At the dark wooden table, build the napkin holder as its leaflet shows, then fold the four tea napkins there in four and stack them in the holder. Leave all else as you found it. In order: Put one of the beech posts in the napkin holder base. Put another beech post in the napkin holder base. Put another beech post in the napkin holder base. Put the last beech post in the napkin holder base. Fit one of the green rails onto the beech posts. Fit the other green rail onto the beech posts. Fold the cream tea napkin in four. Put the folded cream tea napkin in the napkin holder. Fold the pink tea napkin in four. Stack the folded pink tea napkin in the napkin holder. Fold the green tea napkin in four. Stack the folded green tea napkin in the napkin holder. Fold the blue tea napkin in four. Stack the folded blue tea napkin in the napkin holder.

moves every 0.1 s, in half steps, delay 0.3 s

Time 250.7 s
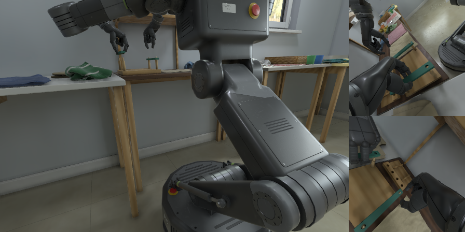C519 R467478526500600500425500566018t515524624i515570626m507544574r490541566l479539559e565436522 L430486494500600500409500459017t515470624i524438625m506438625r490457556l478459551e413462416

L503504499
hold
hold
Lt500482494i498509497m500511495
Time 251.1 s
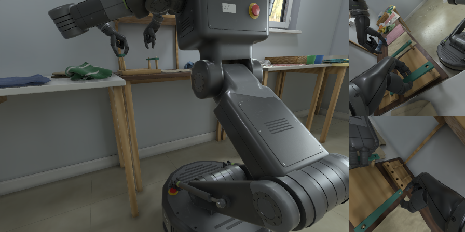C519 R467478526500600500425500566018t515524624i515570626m507544574r490541566l479539559e565436522 L430489494500600500408500461017t515470624i524438625m506438625r490457556l478459551e413464415

hold
hold
L503500499
L503502499
L501504498
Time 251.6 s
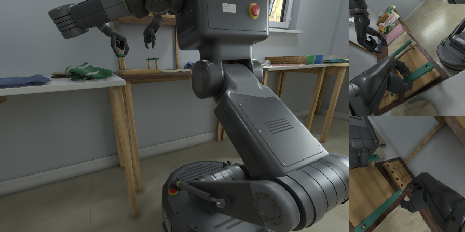C519 R467478526500600500425500566018t515524624i515570626m507544574r490541566l479539559e565436522 L430489494500600500408500461017t515470624i523438625m506438625r490457556l478459551e413464415

L501504498
L501506498
L503506499
L503504499
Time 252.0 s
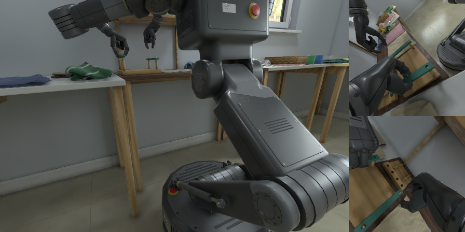C519 R467478526500600500425500566018t515524624i515570626m507544574r490541566l479539559e565436522 L430490494500600500408500461017t514470624i523438625m506438625r490457556l478459551e413464415

L503502499
L503502499
L503504499
hold
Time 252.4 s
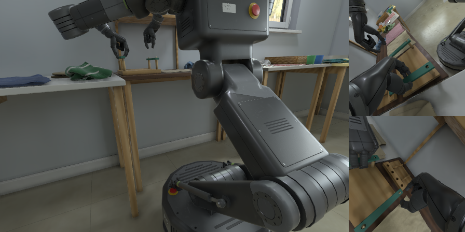C519 R467478526500600500425500566018t515524624i515570626m507544574r490541566l479539559e565436522 L430492494500600500408500461017t514470624i523438625m506439625r490457556l478459551e413465415

L503502499
L503502499
L504504497
L504504497
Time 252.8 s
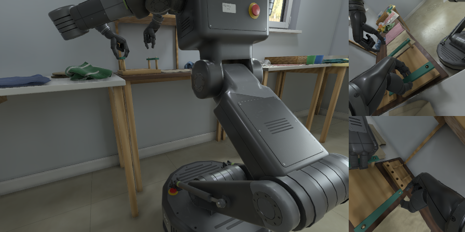C519 R467478526500600500425500566018t515524624i515570626m507544574r490541566l479539559e565436522 L430493494500600500408500461017t514470624i523438625m506439625r490457556l478459551e413465415

L503504499
Lt502481494i499507498
hold
hold
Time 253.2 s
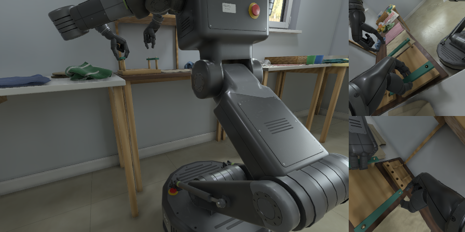C519 R467478526500600500425500566018t515524624i515570626m507544574r490541566l479539559e565436522 L430493494500600500408500460017t514470624i523438625m506439625r490457556l478459551e413465415

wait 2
L504500497t501490498i499504499m500506498
L504498497t499500500i500501500m500501500
Lt500501500i500499500m500499500
Lt500501500i500498500m500498500
Lt500501500i500497500m500498500
Lt500502500i500497500m500497500
Lt501504500i500496500m500494500r500502504l500501502
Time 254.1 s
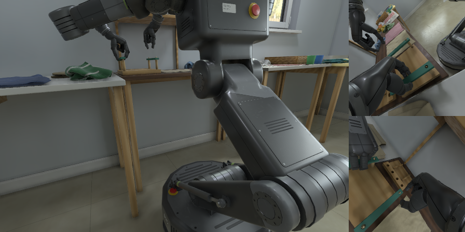C519 R467478526500600500425500566018t515524624i515570626m507544574r490541566l479539559e565436522 L430494494500600500408500461021t514472624i523437625m506437625r490457556l478459551e413466415

Lt501503500i500496500l501502505
Lr500502507l500501504
L503496495
L506496489r500500503l500500502
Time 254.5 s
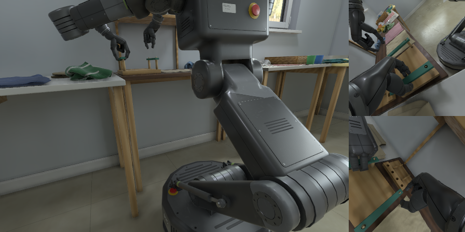C519 R467478526500600500424500566018t515524624i515570626m507544574r490541566l479539559e565436522 L430494494500600500408500461028t514475624i523433625m506432625r490458558l478459552e413466415

L511494479r500500502
L516494470r500500502
L519494465r500500502l501500502
L518494462
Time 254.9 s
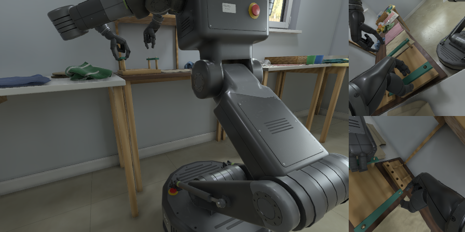C519 R467478526500600500425500566018t515524624i515570626m507544574r490541566l479539559e565436522 L430494493500600500408500461031t515476624i523431625m506431625r490459563l478460557e413465414

L518494462
L518494462l500500501
L518496467l500501501e497486464
L514496474
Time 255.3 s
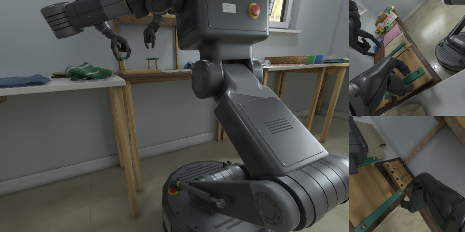C519 R467478526500600500424500566018t515524624i515570626m507544574r490541566l479539559e565436522 L433493486500600500408500461031t515476624i523431625m506430625r490459566l479460559e412465408

L510496482
hold
hold
hold
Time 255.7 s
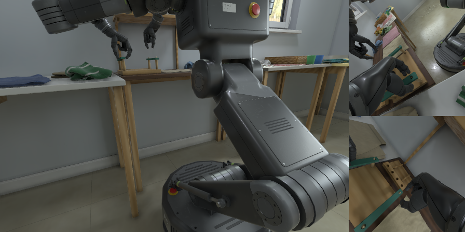C519 R467478526500600500425500566018t515524624i515570626m507544574r490541566l479539559e565436522 L436492481500600500408500460031t515476624i523431625m506430625r490459566l478461560e412463401

hold
Lt500497500i501501500m500502500
Lt500495500i501503500m500504500
Lt500495500m500504500
Lt500495500i500503500m500504500
Lt500496500i500503500m500504500
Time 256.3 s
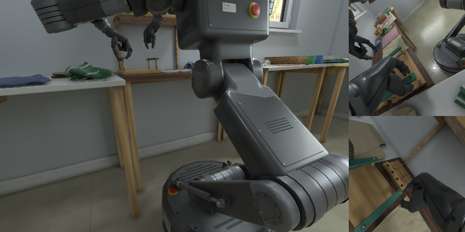C519 R467478526500600500425500566018t515524624i515570626m507544574r490541566l479539559e565436522 L436492480500600500408500461030t515476624i523431625m506431625r490459566l478461560e412462400

Lt500501500i500503501m500504501
Li500503500m500500501
Li500505500m500499500
Lt500498500i500501500m500502499
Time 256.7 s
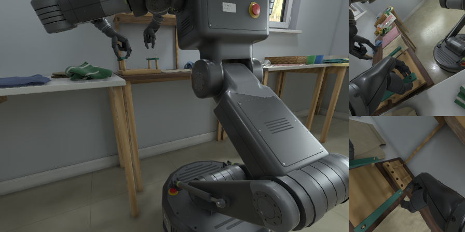C519 R467478526500600500424500566018t515524624i515570626m507544574r490541566l479539559e565436522 L436492480500600500408500461021t515471625i524435625m506436625r490459566l478461560e412462400

Lt501485496i499507498m500509497r500500499l500499499
Lt503472490i497513495m499515494r500500497l501500497
Lt504464484i497518493m499518491l501499497
Lr500500497
Li497518493m499518491r500500497l501499498
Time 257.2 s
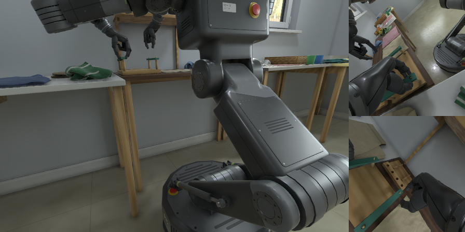C519 R467478526500600500425500566018t515524624i515570626m507544574r490541566l479539559e565436522 L436492480500600500408500461018t515470624i524438625m507438625r490459565l478461559e412462400

Ll500500498
Lr500500497l500500498
hold
Lr500499497l500499498
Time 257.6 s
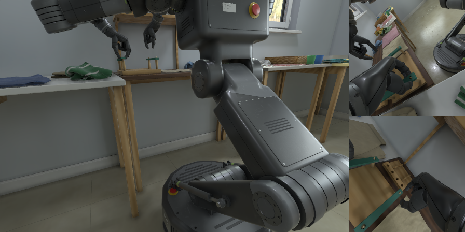C519 R467478526500600500425500566018t515524624i515570626m507544574r490541566l479539559e565436522 L436492480500600500408500460016t515469624i524438625m508439625r490459561l479460556e412462400

hold
L503500499
L503504499i498517493r500499498l500499498
L503506499
L504508497
L504512497500500500500
L504514497
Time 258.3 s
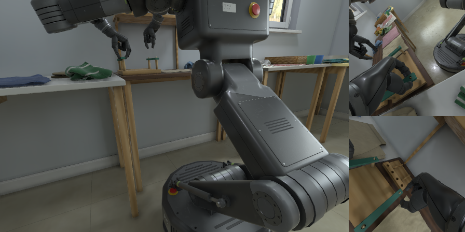C519 R467478526500600500424500566018t515524624i515570626m507544574r490541566l479539559e565436522 L436493480500600500408500460016t515469624i524438625m509439625r490458557l478459552e412462400

L503516499
L503516499
L501516498
L501516498
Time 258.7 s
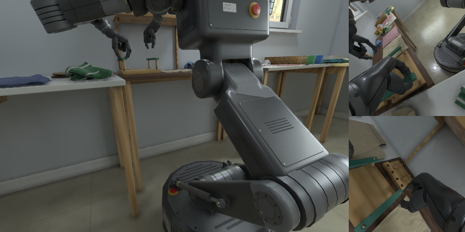C519 R467478525500600500425500566018t515524624i515570626m507544574r490541566l479539559e565436522 L436493480500600501408501460016t515470624i524439625m509439625r490458556l478458551e412463399

L501516498
L501516498
L501518498
L501522498t504465484i497515494r499499500
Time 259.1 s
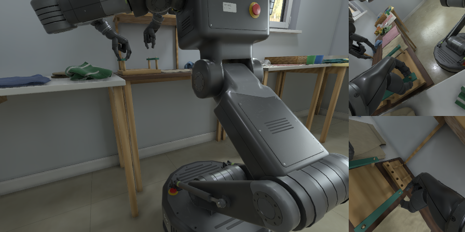C519 R468478526500600500425500566018t515524624i515570626m507544574r490541566l479539559e565436522 L436495480501600501408501460016t516470624i524439625m509439625r490458556l478458551e412463399

L501524498i497516494
L501526498
L501526498
L501526498
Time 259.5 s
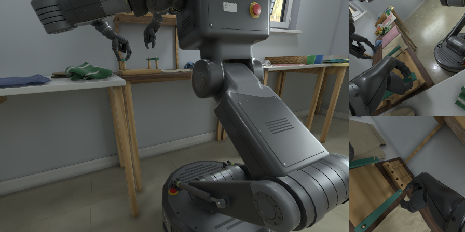C519 R468478525500600500425500566018t515524624i515570626m507544574r490541566l479539559e565436522 L436495480501600501408501460016t516470624i524439624m509440624r490457556l478458551e412463399

hold
hold
hold
L501522498
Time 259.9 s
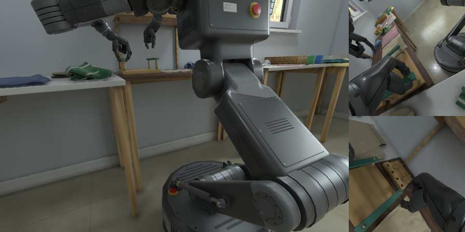C519 R468478525500600500425500566018t515524624i515570626m507544574r490541566l479539559e565436522 L436496480501600501408501460016t516470624i524440624m509440624r490457556l478458551e412464399

L501524498
L501526498
L499526497
L501506498t503473488i496520492m498507498
L504504497t503476489i495523491m499504500
hold
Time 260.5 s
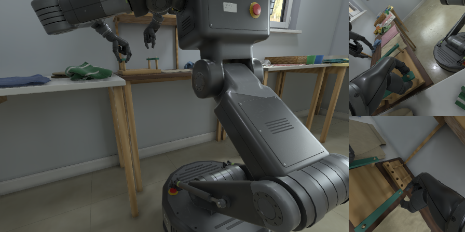C519 R467478525500600500425500566018t515524624i515570626m507544574r490541566l479539559e565436522 L436499480501600500408501460003t516462622i524440625m507448621r490457556l478458551e412464399

hold
hold
hold
hold
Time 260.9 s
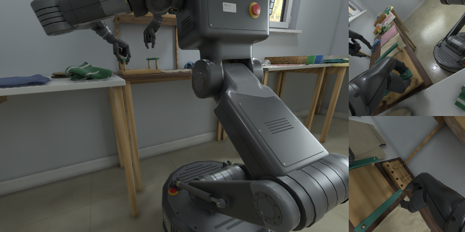C519 R468477525500600500424500566018t515524624i515570626m507544574r490541566l479539559e565436522 L437500480501600500408501460000t515460621i522439625m506450622r490457556l478458551e412464398

L501500498t503482492i499518493m499503498
Lt501494498i500506498m500501499
L501496498t500501500i500499500m500499500
Lt500501500i499499500m500499500
L501494498t500501500i499499500m500498500
Lt500502500i500498500m500497500
Lt500507500i500495499m501491501r500501501l500501501
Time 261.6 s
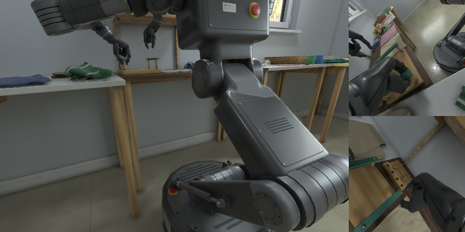C519 R467478526500600500425500566018t515524624i515570626m507544574r490541566l479539559e565436522 L436500480501600500408501460002t515461622i522438625m506450621r490457556l478458551e412465398

L503492499t500514502i501489500m501483503r500502504
L503482499i502492500m500484503r500501503l501502505
L503472499t500509502i502497500r500501507l501501503
L502462501i501502500l501502504
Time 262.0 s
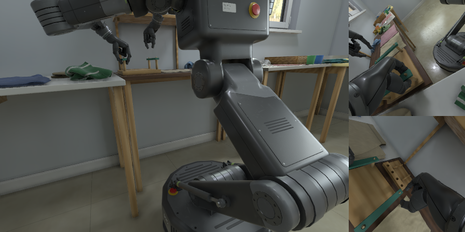C519 R467478526500600500425500566018t515524624i515570626m507544574r490541566l479539559e565436522 L436500480501600500408501460009t514464622i521435625m506445622r490457556l478458551e412464398

L500458504r500501505l501502503
L498458508i500501500m500499501r500500502
L500462509r500500501l500500502
L501474507r500500501
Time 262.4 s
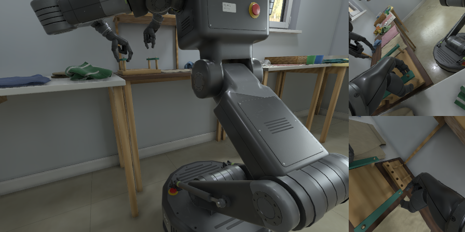C519 R467478526500600500424500566018t515524624i515570626m507544574r490541566l479539559e565436522 L436495480500600500408500460033t514477624i523428625m507430625r490460563l479461555e412463399

hold
Ll500499501
hold
hold
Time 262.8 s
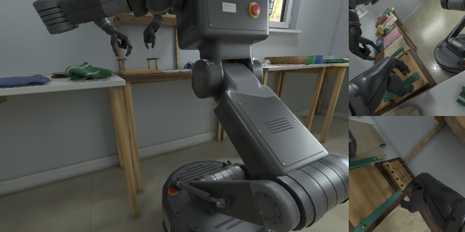C519 R467478526500600500425500566018t515524624i515570626m507544574r490541566l479539559e565436522 L436489482500600500408501460034t514477624i523429625m507429625r490460566l479462558e412462402

Lt501495500i500504500m500506500
hold
Lt501495500i500505500m500506500
Lt500496500i500505500m500506500
Lt500496500i500505500m500506500
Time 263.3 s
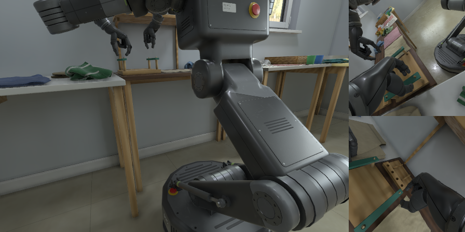C519 R467478526500600500425500566018t515524624i515570626m507544574r490541566l479539559e565436522 L436489482500600500408500460029t515475624i523431625m507432626r490460566l478461559e412462402

Lt500496500i500505500m500506500
Lt500496500i500505500m500506500
Lt500496500i500505500m500506500
Lt500496500i500505500m500506500
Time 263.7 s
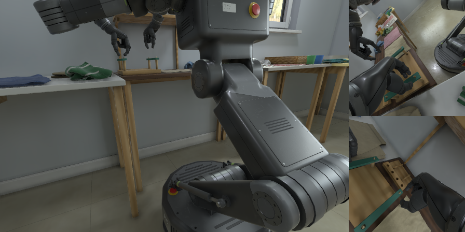C519 R467478526500600500425500566018t515524624i515570626m507544574r490541566l479539559e565436522 L436489482501600500408500460017t515470624i523437625m507439626r490460566l478461559e412462402

Lt500496500i500505500m500506499
Lt500496500i500505500
Lt500495500i500505500
Lt500495500i500504500
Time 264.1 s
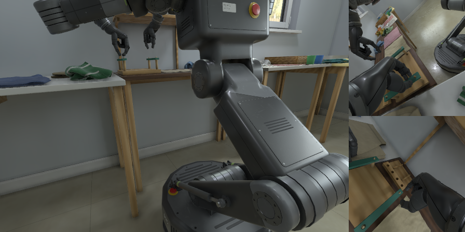C519 R467478526500600500425500566018t515524624i515570626m507544574r490541566l479539559e565436522 L436489482501600500408500460005t515465624i523443626m507447626r490460566l478461559e412462402

L502496501t500495500
Lt500495498i499503499m499502499
L501496503t501488495i498507497m499505497r500500497l501500498
Lt500496498i500503499m500502499
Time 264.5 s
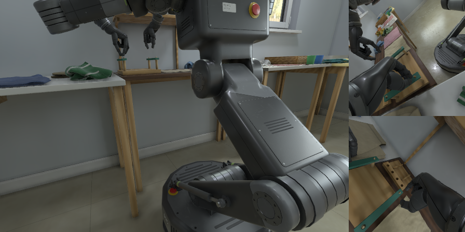C519 R467478526500600500425500566018t515524624i515570626m507544574r490541566l479539559e565436522 L436489482501600500408500460000t516460625i524448626m507450625r490460566l478461559e412462402

L502498501t500497499i500502499r500500497l501500497
L502498501r500500497
Ll500499498
L502496501r500499498
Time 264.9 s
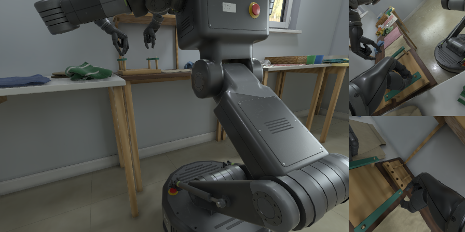C519 R467478526500600500425500566018t515524624i515570626m507544574r490541566l479539559e565436522 L435488482501600500408500460000t515458624i524450625m506450625r490460563l479461557e412463403

L502496501l500499499
hold
hold
hold
L502500501
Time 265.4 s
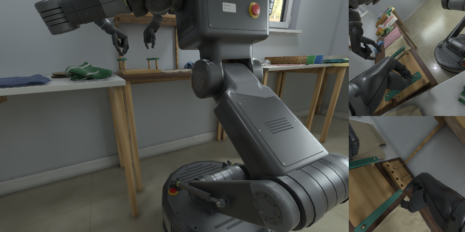C519 R467478526500600500425500566018t515524624i515570626m507544574r490541566l479539559e565436522 L435488483501600500408500460000t515459624i524450625m507450625r490459561l479460555e412463404

L502504501
L503508504
L504510502
L502508501
L501508498
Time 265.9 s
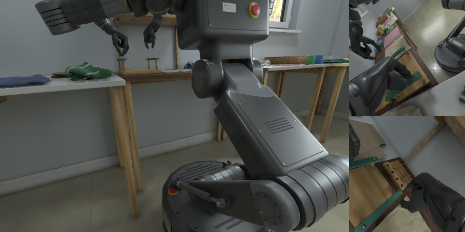C519 R467478526500600500425500566018t515524624i515570626m507544574r490541566l479539559e565436522 L435489483501600500408500460000t515459624i524450625m507450625r490459561l479460555e412463404

L501506498
L503506499
L503504499
L503508499
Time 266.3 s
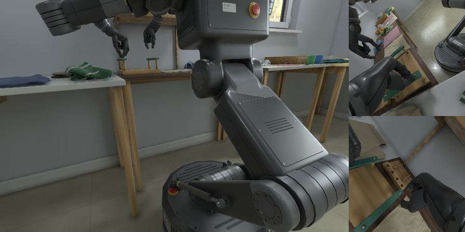C519 R467478526500600500425500566018t515524624i515570626m507544574r490541566l479539559e565436522 L435491484501600500408501460000t515459624i524450625m507450625r490459561l479460555e412463404

L502510501
L500512500t501494498i499503499m499503499
L500514500t501486495i498506498m499506497
L501516498t502480492i497509496m499509495r500499498l500500498
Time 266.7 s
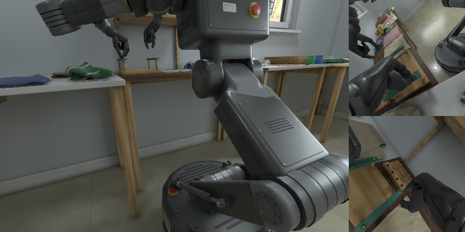C519 R468478526500600500425500566018t515524624i515570626m507544574r490541566l479539559e565436522 L435492484501600500408501460000t515459624i524450625m507450625r490459561l479460555e412464404

L503520499r500499497
L503522499l500499498
L503526499m499507496r500499498l500499498
L503528499
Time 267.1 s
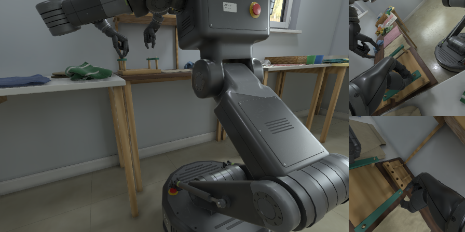C519 R468478525500600500425500566018t515524624i515570626m507544574r490541566l479539559e565436522 L435492483500600501408501460000t515458624i523451625m506452624r490459560l478460554e412464404

L502532501
L502500501r500499499
hold
L502500501500500500500
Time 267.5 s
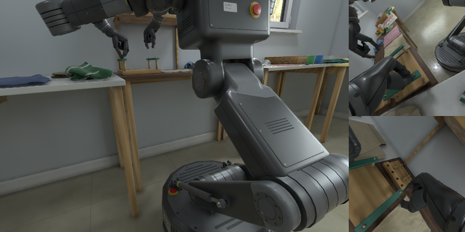C519 R468478525500600500424500566018t515524624i515570626m507544574r490541566l479539559e565436522 L435492483500600501408501460000t515457624i523451625m505452624r490458557l478459552e412464403

R503496499
hold
hold
L505498498t502485493i499508497m500505497
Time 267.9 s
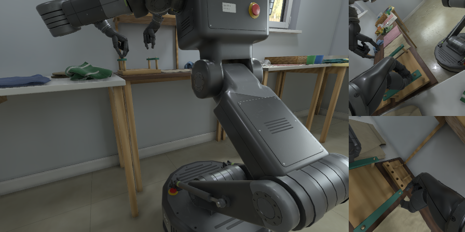C519 R467478526500600500425500566018t515524624i515570626m507544574r490541566l479539559e565436522 L435492484500600500408500460000t515456623i523450625m505452624r490457556l478459551e412464404

Lt501497498i500498500m501496500r500502502l500500501
L505496498t500513500i501485501m501484501r500501503l500501503
L503496499498502499500t500521501i500483500m500482501r500502505l501502505
L503494499i501484500m500482501
L503494499i500489500l500500502
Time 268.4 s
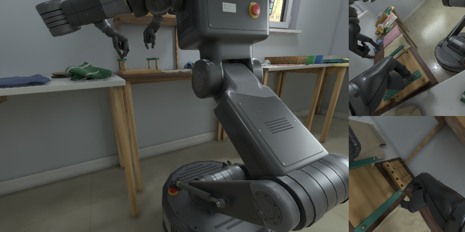C519 R467478526500600500425500566018t515524624i515570626m507544574r490541566l479539559e565436522 L435492484500600501408500460000t515457623i524450625m506451624r490457557l478459551e412464404

L503492499r500500502l500500502
Lr500500502
L503494499r500500502
Lr500500502l500500502
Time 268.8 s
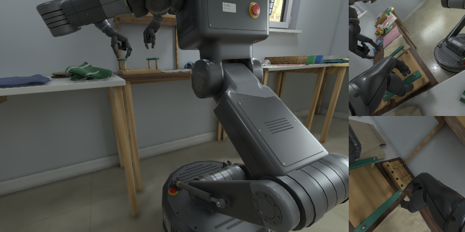C519 R467478526500600500425500566018t515524624i515570626m507544574r490541566l479539559e565436522 L435491484501600500408501461031t515476624i524431625m506430625r490459562l478460556e412464404

L503496499r500500502
hold
Ll501500501
hold
hold
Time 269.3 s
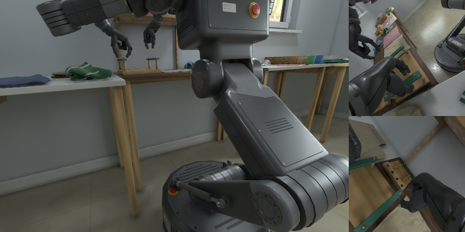C519 R467478526500600500425500566018t515524624i515570626m507544574r490541566l479539559e565436522 L435491484501600500408501461035t515478624i524428625m506428625r490459565l478461559e412464404

L503502499
L503506499
L503512499
L501514498
L501514498499498502500
L501512498
hold
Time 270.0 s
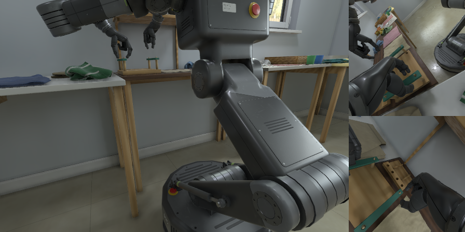C519 R467478526500600500425500566018t515524624i515570626m507544574r490541566l479539559e565436522 L435492484501600500408501461035t515478624i524428625m506428625r490459566l479461560e412464404

hold
hold
Lt500498500i500503500m500502500
Lt500496500i500505500m500505500
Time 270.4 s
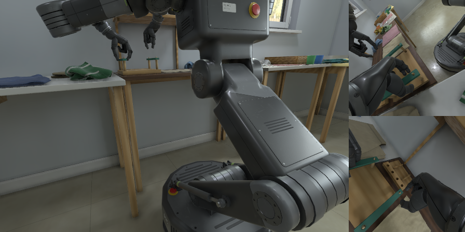C519 R467478526500600500425500566018t515524624i515570626m507544574r490541566l479539559e565436522 L435495484500600499408500460035t515478624i524428625m506428625r490459566l479461560e412465403

Lt500496500i500505500
Lt500496500i500505500m500505500
Lt500496500i500501500m500505500
Lm500505500
L503498499t500496500i500499500m500499500
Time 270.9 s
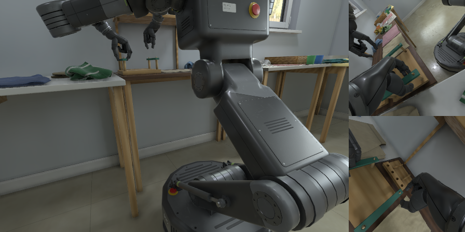C519 R467478526500600500425500566018t515524624i515570626m507544574r490541566l479539559e565436522 L435495484500600499408500460027t515474624i524432625m506432625r490459566l479461560e412465403

Lt500496500m500499500
Lt500499500
Lt500496499i499503499m500504499l500500499
Lt500491497i499506499m500507498r500500497l500500497
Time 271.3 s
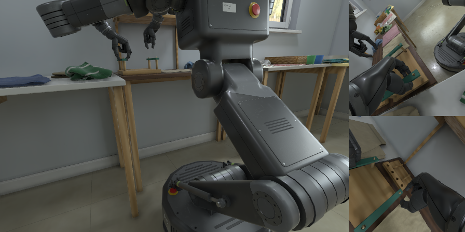C519 R467478526500600500425500566018t515524624i515570626m507544574r490541566l479539559e565436522 L435494484500600499408500460021t515470624i524433625m506435626r490459566l479461560e412465403

Lt501487496i499507498m500508497
Lr500500497l501500497
Lt501487496m499507497r500500497l501499498
Ll501500498
Lr500500497l500500498
hold
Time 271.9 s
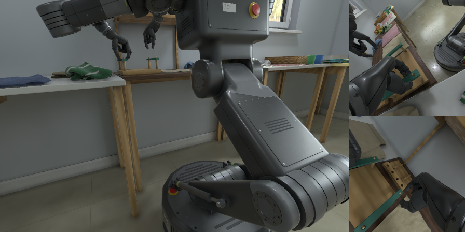C519 R467478526500600500424500566018t515524624i515570626m507544574r490541566l479539559e565436522 L435495484500600499408500460018t515469624i523435625m506436625r490459562l479460556e412465403

Lm500507498r499500497l500500498
L503496499
Lr500499498l500499498
L503494499
hold
L503492499r499499499l500499499
hold
